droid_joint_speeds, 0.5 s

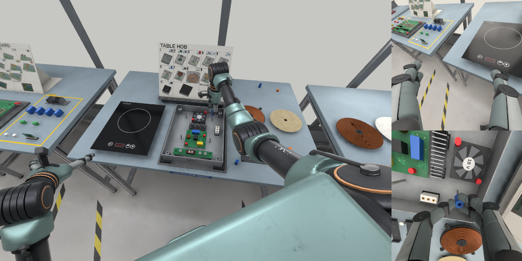R joints 46 11 60 8 -105 9, 629 -334 952, 0 0 -100, 97 -25 0, 4, tips 0 -11 145, 12 10 147, -12 11 146. L joints -6 15 139 0 -80 91, 509 294 1067, 80 13 -59, -2 -97 -24, 126, tips 0 75 145, 12 -74 147, -12 -74 147. Torso joints 782. Base. Head -22 52. Camera 123 -29 1537, 57 -23 -79, -37 -93 0

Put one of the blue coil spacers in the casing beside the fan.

[-0.16, 0.01, 0.23, 0.03, 0.08, 0.03, 1.00, 0.000, 0.000, 0.000, 0.000, 0.000, 0.000, 0.000, 0.000, 0.000, 0.00, 0.00, 0.00, 0.00, 0.00, 0.00, 0.00, 0.000, 0.000, 0.000, 0.000, 0.000, 0.000, 0.000, 0.000, 0.000, 0.000, 0.000, 0.000, 0.000, 0.00, 0.00]
